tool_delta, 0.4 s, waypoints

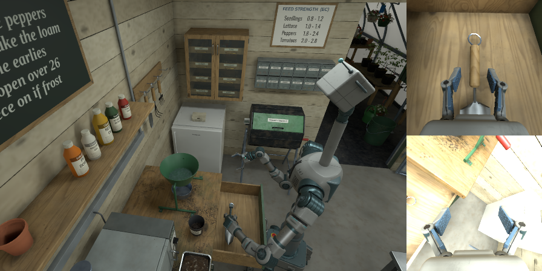R 226 1191 1227, -79 60 12, -27 -52 81, 96. L 184 1436 932, 14 69 71, 98 0 -20, 56. Base. Camera 2193, -1 60 80, 100 1 0

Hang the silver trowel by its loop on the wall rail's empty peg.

R500500499500500500500 L483500531500500500501 B500500500
